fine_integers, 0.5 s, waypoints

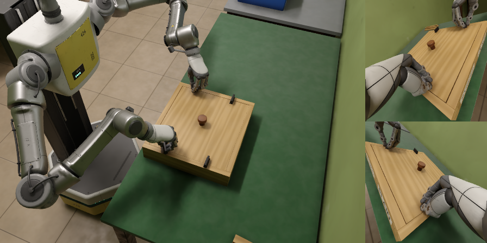R 554 -156 94, -4 12 -99, 83 55 3, 2, tips 17 41 134, 25 58 136, 6 59 135, -11 59 131. L 556 168 95, -4 -12 -99, -83 56 -3, 1, tips 17 -41 134, 26 -57 136, 8 -59 135, -11 -58 132. Base. Camera 857 -771 1064, -22 59 -77, 93 37 1
55356,-15617,9402,-14404,-26896,-1319,179,1701,4096,13362,2505,5843,13555,599,5946,13492,-1083,5856,13111,55579,16821,9534,14249,-26927,1313,115,1693,-4058,13388,2637,-5714,13582,766,-5871,13499,-1105,-5807,13151,0,0,0

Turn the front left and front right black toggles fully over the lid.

56100,-15324,9402,-18088,-24718,-1365,0,2101,8296,10962,1992,3350,12256,568,4722,12831,-1134,4955,12683,56357,16482,9534,18021,-24738,1425,0,2311,-8430,10867,1904,-3148,12255,572,-4466,12804,-1083,-5019,12780,-2,2,0
